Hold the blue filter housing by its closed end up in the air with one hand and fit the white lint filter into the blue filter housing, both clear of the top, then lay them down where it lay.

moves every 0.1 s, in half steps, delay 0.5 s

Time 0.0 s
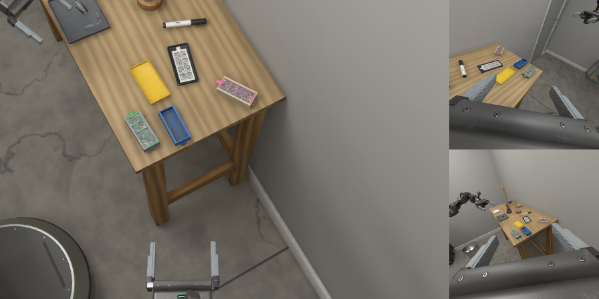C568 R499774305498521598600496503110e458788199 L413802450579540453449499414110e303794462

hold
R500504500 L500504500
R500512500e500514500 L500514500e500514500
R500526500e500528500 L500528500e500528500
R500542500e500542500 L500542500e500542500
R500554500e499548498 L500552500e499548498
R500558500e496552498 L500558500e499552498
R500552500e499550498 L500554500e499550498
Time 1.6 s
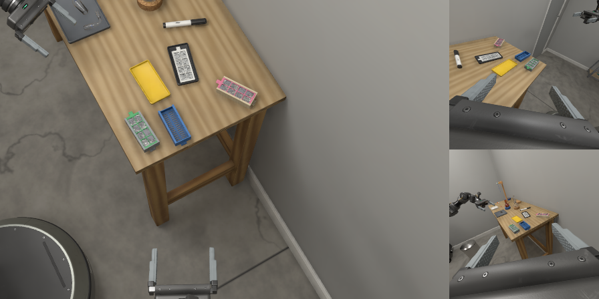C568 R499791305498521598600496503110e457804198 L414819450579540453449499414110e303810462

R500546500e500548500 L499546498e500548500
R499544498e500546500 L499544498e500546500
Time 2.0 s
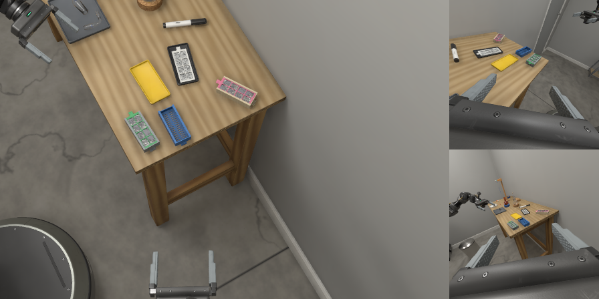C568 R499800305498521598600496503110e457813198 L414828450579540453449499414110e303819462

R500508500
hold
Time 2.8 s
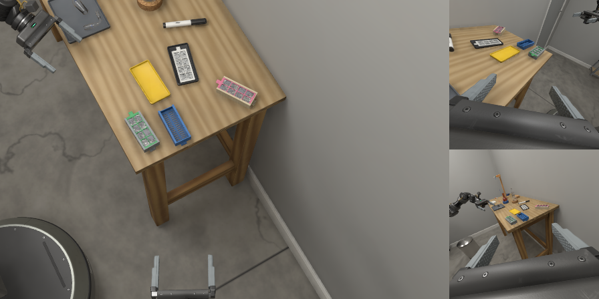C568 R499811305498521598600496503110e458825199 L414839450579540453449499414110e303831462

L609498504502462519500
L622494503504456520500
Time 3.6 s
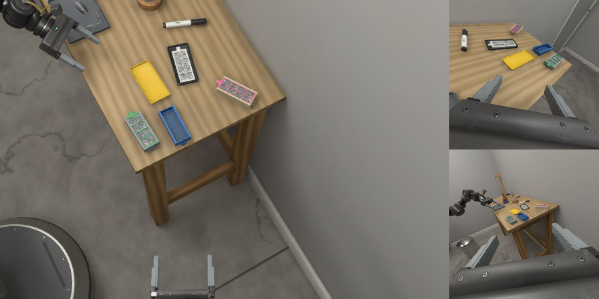C568 R499812305498522598600496503110e458825199 L433839451582549472471495405088e323834464

L614512513504460517500e630438447
L595526515503470513500e605470448
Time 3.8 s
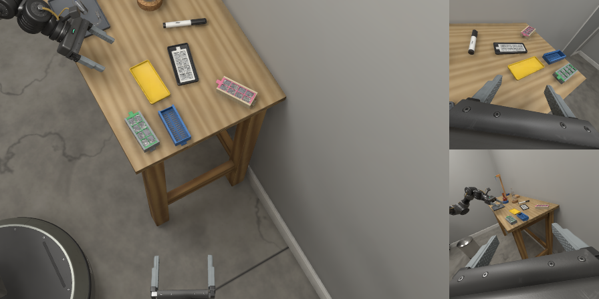C568 R499812305498521598600496503110e458825199 L445838451582555484485495401088e336832464

L572540516e568496460
L545544517501492502500
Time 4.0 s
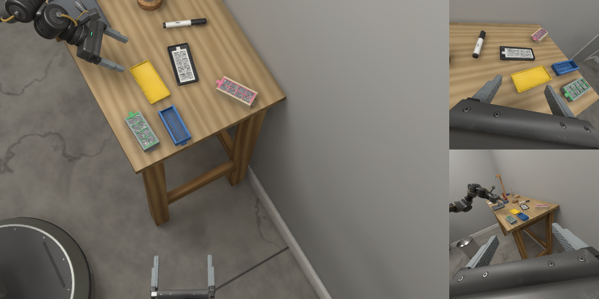C568 R499812305498521598600496503110e458826199 L456838452580560497500495400088e349825463

L528534516
L515520509
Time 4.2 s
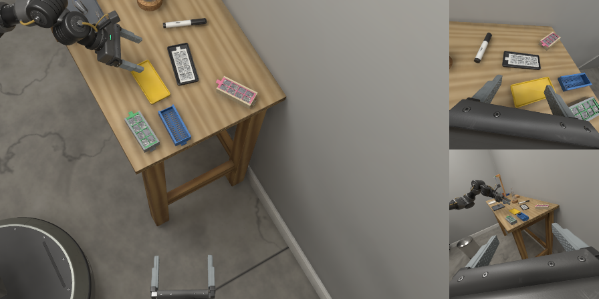C568 R499812305498521598600496503110e458825199 L468838452575565509514497401088e362817460

hold
hold
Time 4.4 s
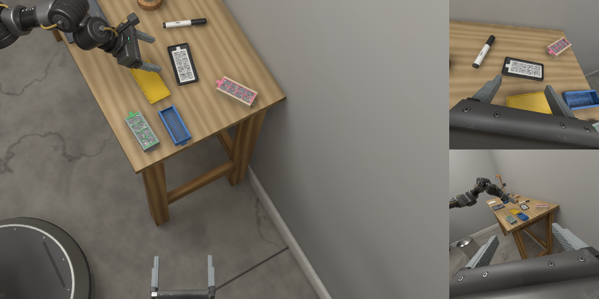C568 R499812305498521598600496503110e458825198 L478839453570569517525499403088e373813455

hold
hold
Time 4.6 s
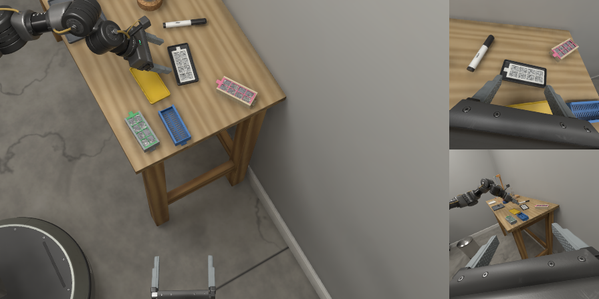C568 R500812305498521598600497503110e458825198 L483844455569570519527500404088e377813452

L507508502
L514518504
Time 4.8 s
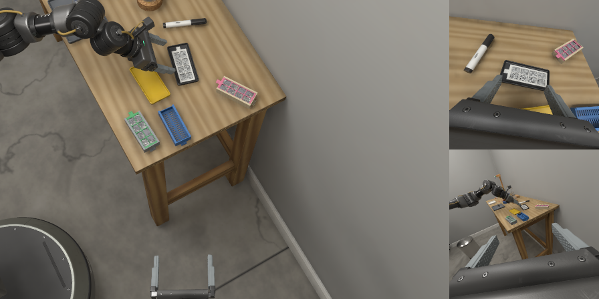C568 R499812305498521598600496503110e458825198 L484846456569570520528500404088e378814451

L522528505
L524532507
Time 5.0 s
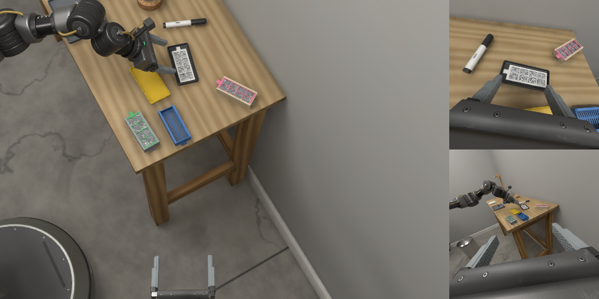C568 R499812305498521598600496503110e458825198 L485846456569569520528500404088e378815451

L518530506
L510526502
L504518499
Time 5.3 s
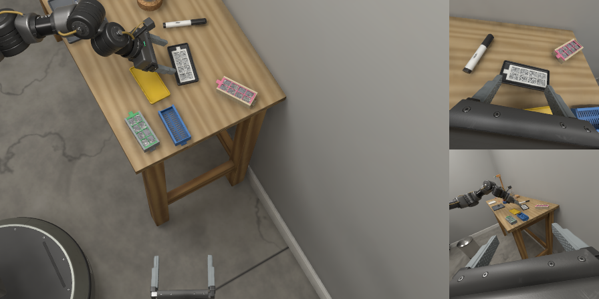C568 R499812305498521598600496503110e458825198 L485846456569569520528500404088e378815451

L502514499
L496508498500494500500
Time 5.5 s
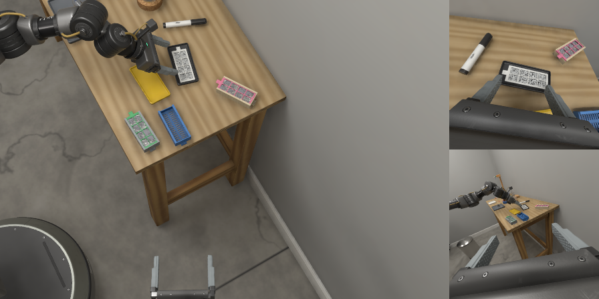C568 R499812305498521598600496503110e458825198 L487849457569569520528500404088e379816450

L491504495500486500500
L484500490500476500500
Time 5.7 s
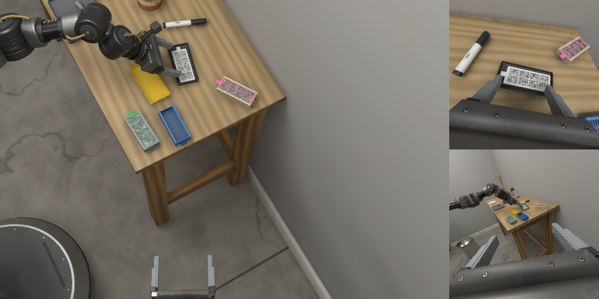C568 R499812305498521598600497503110e458825198 L489852457569570520528500404088e381817449

L479500484501470502500
L478500482500464500500
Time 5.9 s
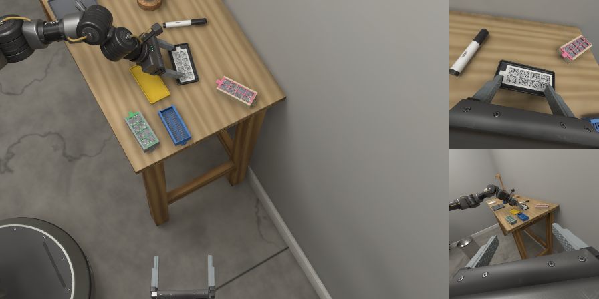C568 R499812305498521598600496503110e458825198 L489854457569569520528500404088e381818449

L476498483500464500500
L479498484500466500500
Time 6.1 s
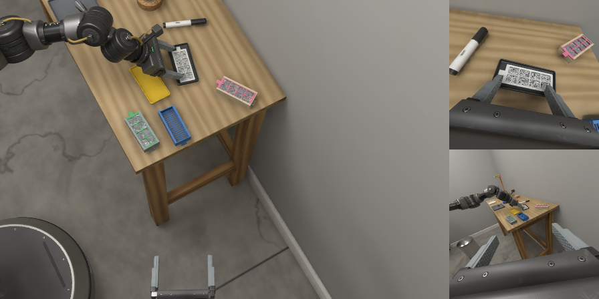C568 R499812305498521598600496503110e458825198 L489855457569569521529500404088e381819449

L480498485500470500500
L485500489500474500500
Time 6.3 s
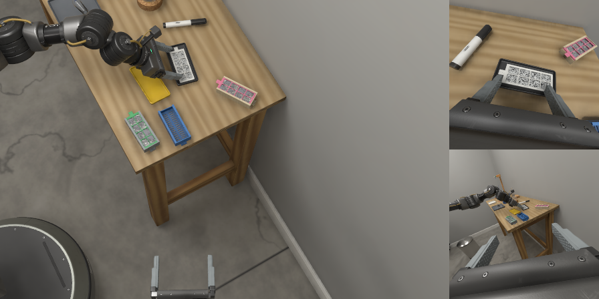C568 R499812305498521598600496503110e458825198 L488855456567569525536500407088e381819449

L488500492500482500500
L493500495501490502500
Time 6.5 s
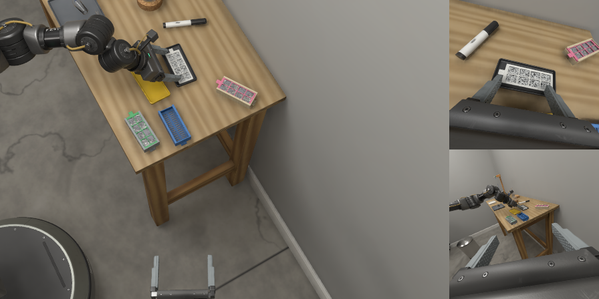C568 R499812305498521598600496503110e458825198 L486855455564569533546500411088e382820447

hold
L498500501
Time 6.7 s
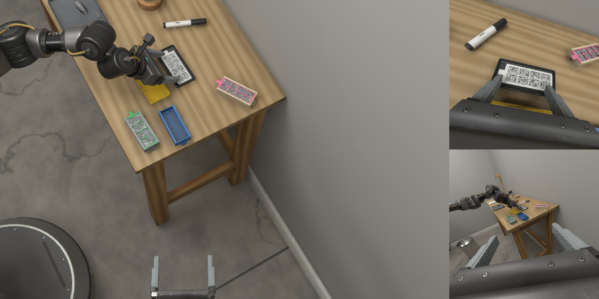C568 R499812305498521598600497503110e458825198 L484855453560569540555500417088e384820446

hold
hold
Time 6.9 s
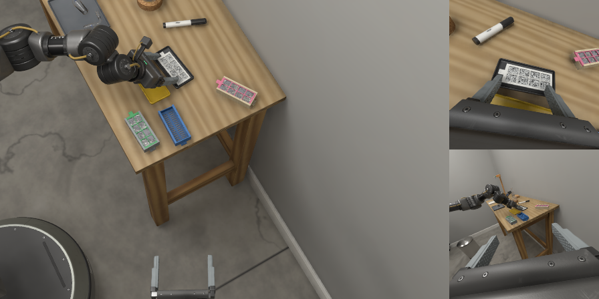C568 R499812305498521598600497503110e458825198 L482855452557569545563499422088e387820444

R498506525496496498460 L498478501500504500500
R495514553492492499460 L500458503500510500500e495466512
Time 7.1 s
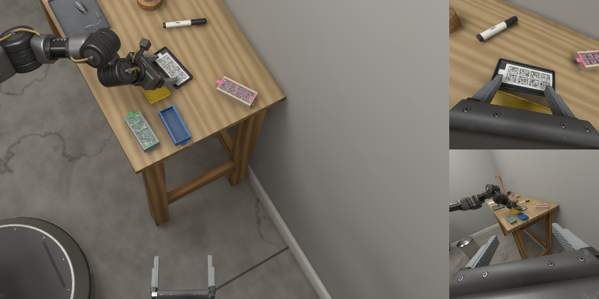C568 R499812305498521598600497503110e458825198 L481855451555569547566500425088e388820442

R492526592486486499460 L500454510500530500500e466462538
R489532615482482497462 L498474517498548501460
R487536632478478495500 L494488521500562503460
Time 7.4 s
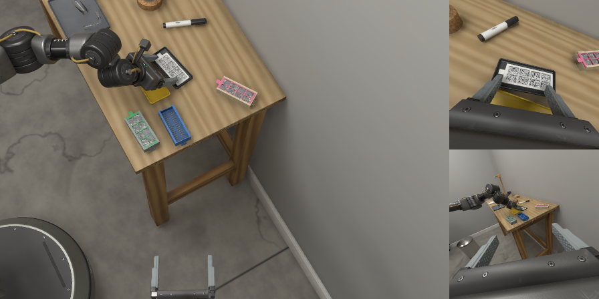C568 R499812305498521598600496503110e458825198 L481855451554569548566500425088e388820442

R485534634478480495500 L494494521498564501460
R486536631478480495500 L494496518498566501460
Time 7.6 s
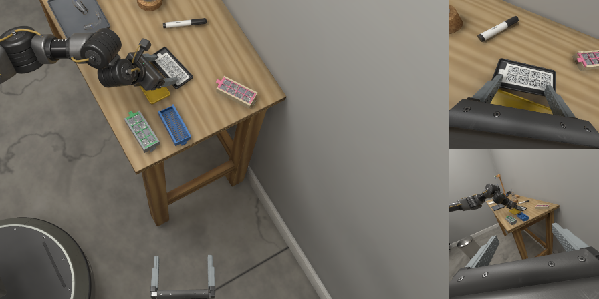C568 R499812306498522598600496503110e459825199 L481854451554569547566500424088e388820442

R487536629478480495500e554458635 L494498515498566501467
R490536630478480495500e544448635 L493498516500566500500
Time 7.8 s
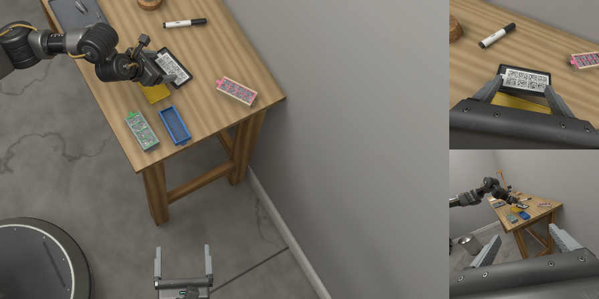C568 R499814313494526596600496507092e464827206 L481849452557569544560500420088e387816445

R489536631478480495500e534434633 L491500518500566500500
R489538628479480497500e523436642 L490500519500566500500
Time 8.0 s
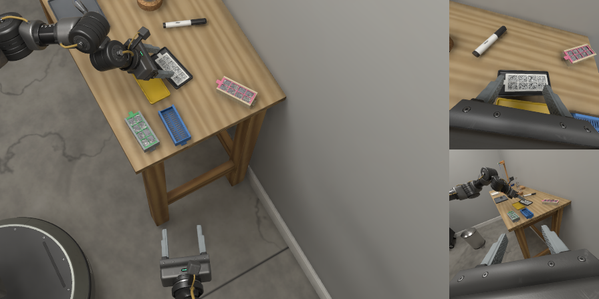C568 R498818326487532594599495515069e472827219 L481848454564570532544501410073e380815450

R491536624479482497500e510436647 L489500515498564501500
R495532598485486497500e501446618 L489500512498552501500
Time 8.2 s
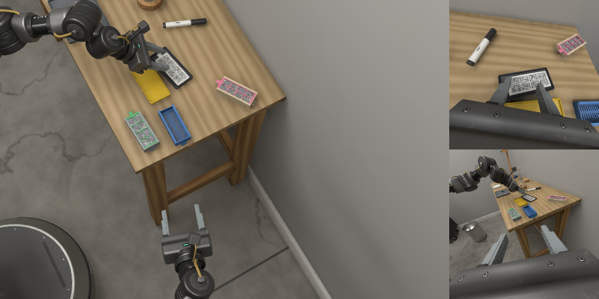C568 R496821338482539590597495522069e478825232 L480847456569571518525501403044e375815454

R497524569489490496500e496454583 L492500506500536500500
R501518548493494498500e493466560 L494500505501526502500e545450466
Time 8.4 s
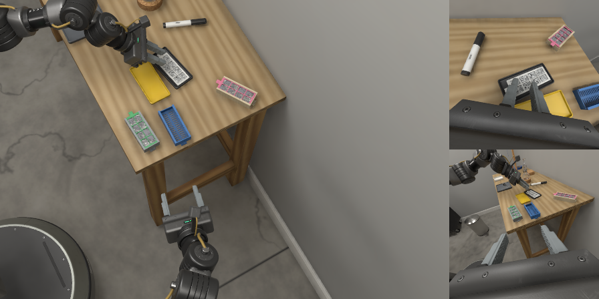C568 R495824350476546586596496529069e482820244 L480847457570571503503501400025e372814455

R500516544493496498500 L494500502501524502500e554450456
R498518545493494498500 L495500507500524503500
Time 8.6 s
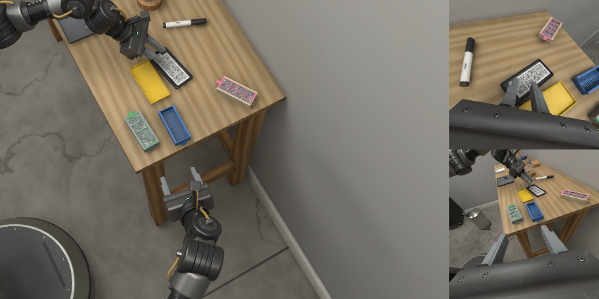C568 R494828363471552580593497536069e484814257 L479848459569571488482501402025e373811455

R502526547493494498500 L499496511502524499500
R505532550 L499492514502526499500
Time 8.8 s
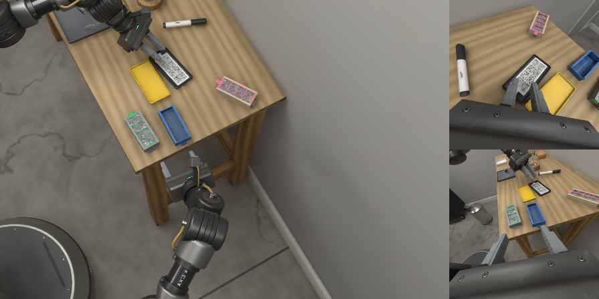C568 R493831373467557575591498541069e484808270 L478848460566571475464500407025e377806453

R507540546497498500500 L490498510500528500500
R506538542497498500500 L488502507498528501500
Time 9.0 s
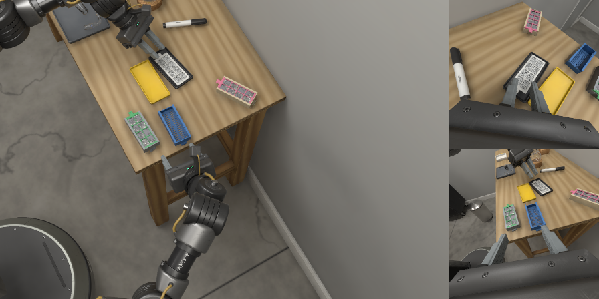C568 R493833378465559573590499544069e484804276 L477848460563571469456500410025e381802450

R510534531 L491504505498524501500
R508520516 L493504501500514503500
